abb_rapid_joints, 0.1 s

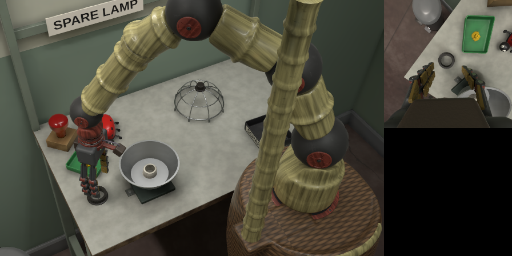R joints -54 26 29 93 0 32 6, 364 453 81, 0 -1 -100, 74 -67 0, 77. Torso joints 262. Camera -504 625 1241, 60 -32 -74, -43 -90 4
MoveAbsJ [-53.6,25.6,29.1,93.2,-0.2,32.1,6.0], vmax, fine, tool0;
g_MoveTo 77.2;
Set_torso [262.0];

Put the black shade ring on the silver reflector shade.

MoveAbsJ [-53.8,26.5,29.2,92.5,-0.2,31.8,6.2], vmax, fine, tool0;
